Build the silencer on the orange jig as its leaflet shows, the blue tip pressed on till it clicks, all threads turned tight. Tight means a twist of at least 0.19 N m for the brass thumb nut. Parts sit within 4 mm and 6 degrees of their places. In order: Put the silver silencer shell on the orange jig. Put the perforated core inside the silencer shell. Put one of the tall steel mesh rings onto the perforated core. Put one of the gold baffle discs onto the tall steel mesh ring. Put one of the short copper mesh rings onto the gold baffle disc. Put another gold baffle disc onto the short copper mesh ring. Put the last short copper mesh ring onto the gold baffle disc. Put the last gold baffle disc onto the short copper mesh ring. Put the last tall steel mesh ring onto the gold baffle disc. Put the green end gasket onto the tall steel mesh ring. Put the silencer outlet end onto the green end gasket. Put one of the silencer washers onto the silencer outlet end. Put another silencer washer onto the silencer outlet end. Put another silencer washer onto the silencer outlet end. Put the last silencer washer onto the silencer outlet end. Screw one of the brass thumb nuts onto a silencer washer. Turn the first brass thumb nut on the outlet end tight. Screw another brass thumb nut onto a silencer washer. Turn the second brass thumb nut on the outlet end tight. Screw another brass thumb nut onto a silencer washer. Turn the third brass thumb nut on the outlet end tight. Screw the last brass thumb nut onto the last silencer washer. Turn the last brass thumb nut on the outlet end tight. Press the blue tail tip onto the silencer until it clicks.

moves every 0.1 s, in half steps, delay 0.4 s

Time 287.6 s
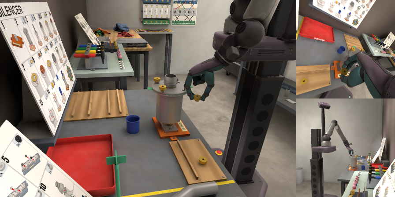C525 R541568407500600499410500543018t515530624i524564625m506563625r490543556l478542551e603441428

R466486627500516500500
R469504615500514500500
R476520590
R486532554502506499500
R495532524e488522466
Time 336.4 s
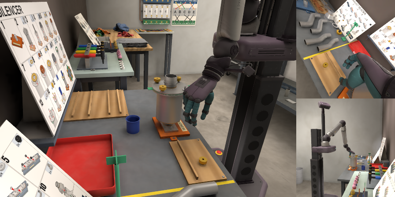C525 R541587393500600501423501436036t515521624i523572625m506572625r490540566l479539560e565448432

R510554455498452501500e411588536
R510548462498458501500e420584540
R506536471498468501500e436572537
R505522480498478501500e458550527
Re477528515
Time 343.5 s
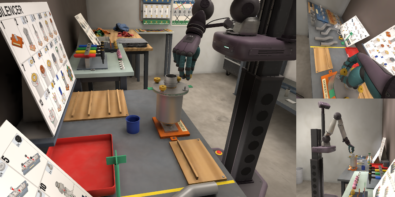C525 R534557423500600500444500417018t515528624i524562626m506561625r490543556l478542551e552433497

hold
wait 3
R501508502
R500518500
R500524500
R500524500e461534509
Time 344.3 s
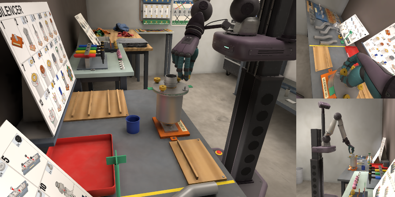C525 R534559424500600500444500417018t515528624i524562626m506561625r490543556l478542551e550434498

R502520501e467532514
R502516501e471528515
R502512501e480520510
R502510501e483514507
R501508502
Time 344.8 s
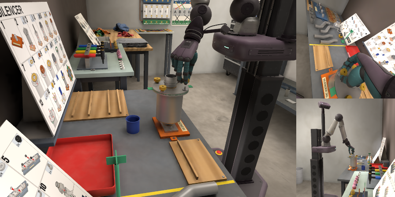C525 R533563424500600500444500417018t515528624i524562626m506561625r490543556l478542551e545438499

R501508502
R501508502
R501508502
hold
Ri499491496
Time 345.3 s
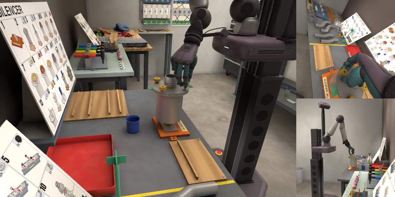C525 R533565424500600500444500417018t515528624i524562626m506561625r490543556l478542551e541442501

hold
hold
hold
Rt500507498i499496499m500497499
Rt499500500i500500501m500499500
Rt500498500i500502500m500502500
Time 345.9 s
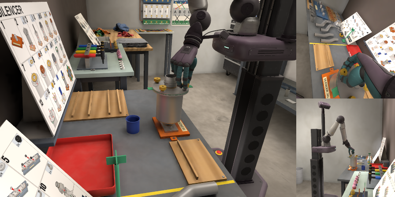C525 R533567424500600500444500417018t515528624i524562625m506561625r490543556l478542551e539445501

R503498503t500496500i500504500m500504500
Rm500504500
Ri500503500m500503500
Rt500501500i500502500m500504500r500499504l500499501
Rl500498505
R485498500r500497504l500498504
R456498498i500501500r500499505l501499506e498504507
R466498483500498500500r500499505e491508498
R517498460r500501503l501500504e483512472
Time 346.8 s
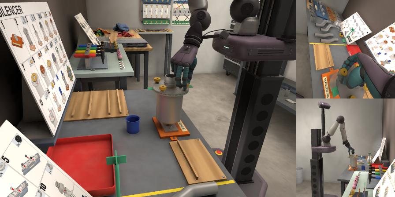C525 R533567424500600500444500417028t515524624i524567625m506566626r490542557l478542551e539444501

R567498466t501502500r500500502
R587498506t505505500
R556498548t513509500
R485500577
R435500556t501501500e518502568
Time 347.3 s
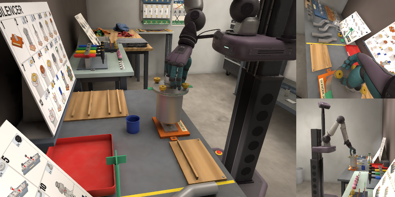C525 R529567422500600500444500417032t511521625i524568625m506568626r490540564l479539558e538445500

R419502507t498499500m499491498
R454500457t498499500i497493499
R522498425m500499499
R570498446
R588498502m500501500e491508496
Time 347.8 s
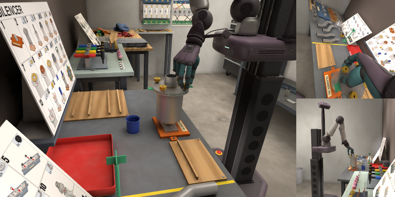C525 R534566427500600500445500416033t517526624i526575626m506573627r490540565l479539559e539446508

R556498548t513506500i501500500e508502543
R485498577r500500501
R433500555t501501500e519500565
R417502508m499491498e501502512
R453502460i497494499m500492498
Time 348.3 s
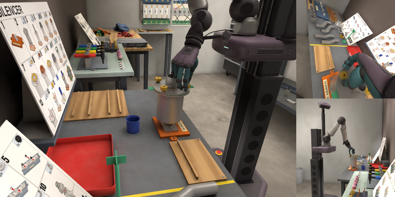C525 R536567420501600500445500417031t510522624i523568625m506568625r490540565l479539559e536448501

R520500425i498496499m500498500
R570498446
R588498502m500501500
R554498549t512507500i501501500m500501500e511502545
R483498578e531488572
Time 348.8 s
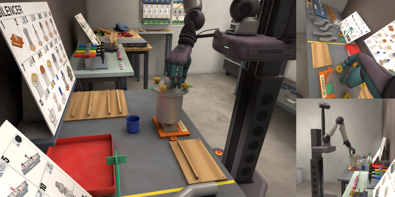C525 R528567426501600500444500417028t515525624i524569626m506568625r490540566l479539559e537448508

R433498555t501501500e531482549
R417502508t499500500m499492498e511486495
R453502460i498493499m499493498
R520498425i498495500m500498500
R570498446i499499500m500500501
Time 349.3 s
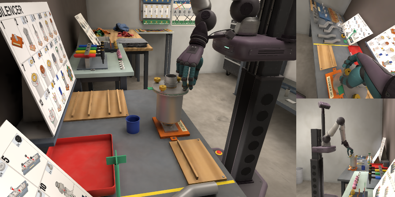C525 R538566425500600500445500416032t516526624i524568625m507576627r490540566l479539559e536449508

R588498502m500501500
R556498548t512506501e510502543
R483498578t506504500e531488572
R433498555t501501500e529484550
R417502508m499491498e512486497
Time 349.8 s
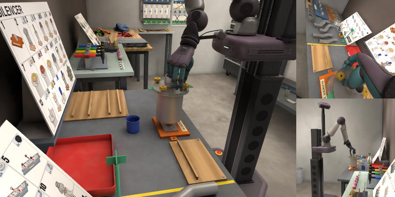C525 R531567420500600500444500417033t504520624i523568625m506568625r490540566l479539559e535449502

R453502460m500493499
R520500425i500496500m500499500
R570498446i500499500
R588498502
R556498548t513507500e508502543
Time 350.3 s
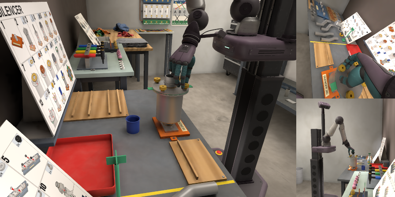C525 R531567428500600500445500417030t516526624i524571626m506569625r490540566l479539559e538448509

R483498578e529488573
R433498555t501501500e529482548
R416500506m499492498
R453500460m499493498
R520498425t499500500i499496499m500498500
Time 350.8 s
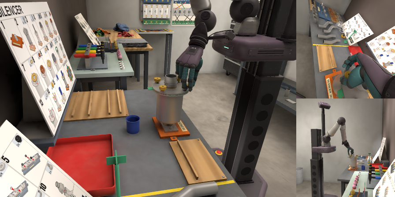C525 R539567422500600500445500417029t515524624i523568625m506569625r490540566l479539559e535449504

R570498448i500499500m500500501e480510445
R588498502e492508494
R556500548t512507500m500501500e508502543
R483500578t506505500e527496578
R433500555t501501500e520500567
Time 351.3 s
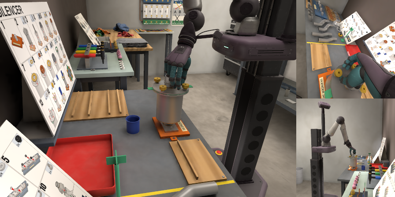C525 R529567422500600500444500417030t512523624i523568625m506567625r490540566l479539559e536447503

R416500506m499491498e502502514
R453500460m499492498e483506463
R520500425i499496499m500498500e470512432
R570498448i500499500m500501500e475514449
R588498502e489512497
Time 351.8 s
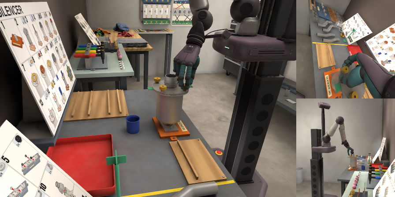C525 R535567427500600500445500416033t516526624i526575626m507574626r490540566l479539559e538448509

R556498548t512506500m500501500e509504545
R483500578e530492575
R433500555t501501500
R414502506m499491498
R453500460m499492498
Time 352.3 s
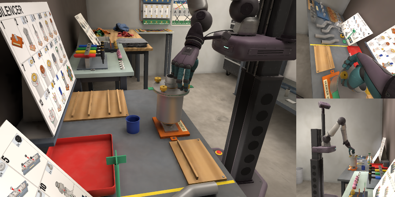C525 R536567420501600500445501417031t511522624i524568625m506568625r490540566l479539559e534450502

R520498425t499500500i499496499m500498500e474504424
R570498448m500501500e478508444
R588498502i500501500
R554498549t513507500i500501500m500501500
R483498578
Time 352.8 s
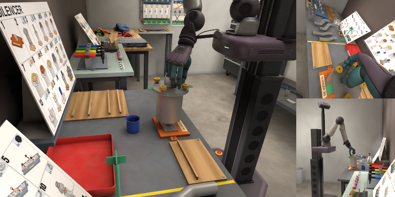C525 R528567425501600500444500417028t516525624i524569626m506568625r490540566l479539559e537449508

R433500555t501501500
R416502506m499491498e511486495
R454502457i498493499m499492498e491492446
R520498425m500498500e477502421
R570498448i500499500m500501500e478508446
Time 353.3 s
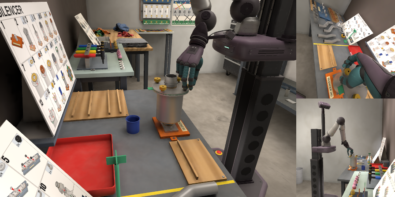C525 R538567425500600500445500416032t516525624i524568625m508576627r490540566l479539559e536449507

R588498502e491510496
R554498549t512507500m500501500e509504545
R483498578e528492575
R450498556t501501500
R461504509t499500500m498491498
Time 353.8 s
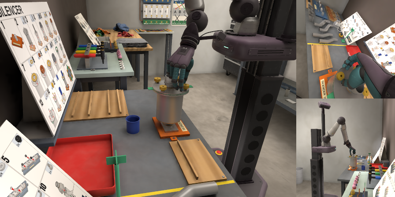C525 R532567420500600500444500417033t505519624i524568625m506567625r490540566l479539559e535448501

R489504476m499491498
R506504471i498491499m500498500
R508500483i499495499
Ri500499500m500502501
Ri500501500m500501500
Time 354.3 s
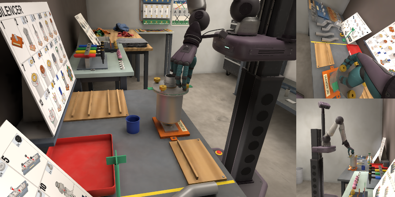C525 R533567428500600500445500417032t516525624i525575626m506570625r490540566l479539559e538448509

hold
R496498501i500501500
R471498500
R453496495
R488496472e499494467
R543496454e487502450
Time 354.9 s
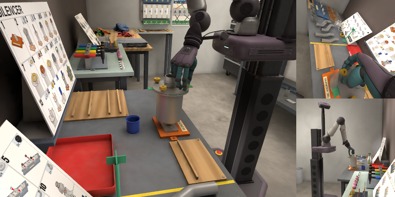C525 R533568424500600500444500417027t515526624i524567625m506568625r490540566l479539559e536449505

R580498483t501504500e489506476
R579498527t509507500e500506523
R520498567t510510500e518498563
R455500575t502502500e526496582
R422500531e512500542
